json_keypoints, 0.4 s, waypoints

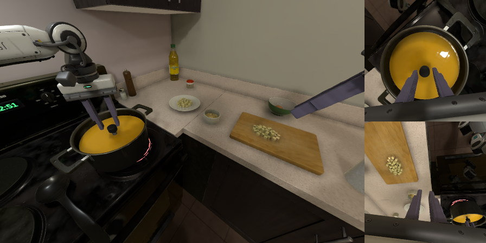R 407 -293 266, 38 29 -88, -60 80 0, 20. L 496 268 146, 0 0 -100, -38 92 0, 42. Base. Head 0 39. Camera 156 0 434, 78 0 -63, 0 -100 0
{"right": {"points": [361.7, -328.0, 371.7, 419.3, -309.4, 266.1, 395.1, -277.5, 266.1]}, "left": {"points": [495.8, 268.2, 266.4, 484.0, 296.5, 146.3, 507.7, 239.6, 146.4]}, "base": [0.0, 0.0, 0.000], "head": [0.001, 0.682]}

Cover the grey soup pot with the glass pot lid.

{"right": {"points": [361.6, -327.9, 371.9, 419.3, -309.3, 266.4, 395.0, -277.4, 266.4]}, "left": {"points": [497.9, 314.6, 306.5, 479.7, 339.4, 186.5, 515.2, 289.1, 186.5]}}
